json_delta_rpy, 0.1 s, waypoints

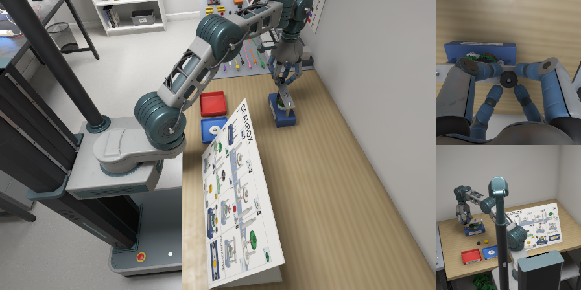R 657 265 979, 0 0 -100, 68 73 0, 34, tips 0 -27 158, 27 0 158, 0 27 158, -27 0 157. Base. Camera 372 -467 1553, 1 61 -80, 99 -9 -5

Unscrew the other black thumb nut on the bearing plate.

{"arm": {"position": {"x": -0.3, "y": 1.0, "z": -0.4}, "rotation": {"roll": -0.1, "pitch": 0.0, "yaw": -39.1}, "grip": 0.22, "thumb": {"thumb_x": 0.0, "thumb_y": 0.1, "thumb_z": 0.0}, "index": {"index_x": 0.1, "index_y": 0.0, "index_z": 0.0}, "middle": {"middle_x": 0.0, "middle_y": -0.1, "middle_z": 0.0}, "ring": {"ring_x": -0.1, "ring_y": 0.0, "ring_z": 0.0}}, "base": {"forward": 1.0, "left": 0.0, "turn_left": 0.0}}
